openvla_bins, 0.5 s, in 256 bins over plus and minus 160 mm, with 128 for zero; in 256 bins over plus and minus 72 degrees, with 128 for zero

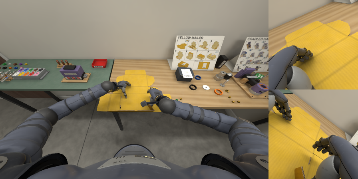R 109 65 627, -10 44 89, -5 -90 44, 88, tips 13 -4 124, 21 98 125, 4 99 125, -12 100 122, -28 98 106. L -52 10 724, 38 58 72, -19 81 -55, 96, tips 15 13 123, 21 -106 124, 4 -106 126, -12 -107 121, -28 -104 102. Base. Head 0 52. Camera 1454, 0 -62 -79

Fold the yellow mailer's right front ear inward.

105 138 128 123 134 122 234 130 127 128 128 128 128 128 128 128 128 128 128 128 128 128 128 128 128 128 128 128 236 128 130 127 128 128 128 128 128 128 128 128 128 128 128 128 128 128 128 128 128
